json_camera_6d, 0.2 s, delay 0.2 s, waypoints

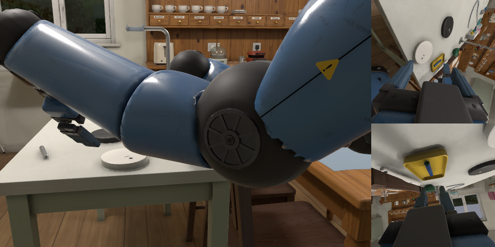R -13 -13 791, -9 37 93, -99 2 -11, 32. L -164 -14 601, 19 40 90, 15 -91 38, 94. Camera 266, 0 -97 -26
{"right": {"position": [-0.013, -0.013, 0.791], "rotation": [0.061, 0.930, -0.364, -0.994, 0.023, -0.107], "gripper": 0.032}, "left": {"position": [-0.164, -0.014, 0.601], "rotation": [-0.970, -0.064, 0.233, 0.151, -0.914, 0.377], "gripper": 0.094}}

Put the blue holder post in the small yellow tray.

{"right": {"position": [-0.008, -0.085, 0.729], "rotation": [0.059, 0.926, -0.372, -0.994, 0.020, -0.106], "gripper": 0.032}, "left": {"position": [-0.164, -0.014, 0.600], "rotation": [-0.970, -0.063, 0.233, 0.149, -0.916, 0.373], "gripper": 0.094}}
